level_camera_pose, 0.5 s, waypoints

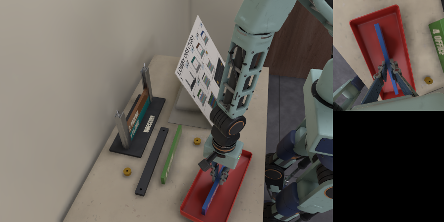R 119 763 424, 0 100 0, -87 0 50, 11. Base. Camera 812, -5 72 69, 100 7 0
R530691356500600500413500550011 B500500500

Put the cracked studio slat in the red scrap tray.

R530691356500600500413500550032
